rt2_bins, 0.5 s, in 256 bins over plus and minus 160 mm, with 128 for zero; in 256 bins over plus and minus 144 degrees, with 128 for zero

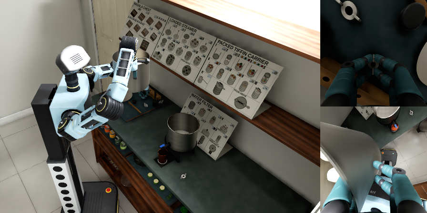R 364 -7 613, 1 29 -96, 0 -96 -29, 0, tips 19 -7 130, 19 6 130, -19 7 130, -19 -6 130. L 445 618 30, 0 0 -100, -97 26 0, 0, tips 19 7 130, 19 -7 131, -19 -8 130, -19 6 131. Base. Camera 398 -1142 1317, 9 78 -62, 100 -7 5

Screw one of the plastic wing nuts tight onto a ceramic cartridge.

0 128 128 128 128 128 128 255 128 128 128 128 128 128 128 128 128 128 128 128 128 113 161 125 130 128 255 128 128 128 128 128 128 128 128 128 128 128 128 128 128 128
